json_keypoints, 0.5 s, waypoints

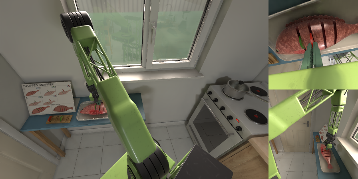R 728 -124 83, 0 0 -100, -64 -77 0, 4. Camera -1 136 942, 52 -51 -69, -71 -71 0
{"arm": {"points": [728.0, -124.0, 203.2, 735.5, -114.6, 83.2, 720.0, -133.4, 83.2]}}

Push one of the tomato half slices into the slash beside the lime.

{"arm": {"points": [727.3, -123.4, 182.5, 735.3, -113.5, 62.5, 718.9, -133.4, 62.5]}}
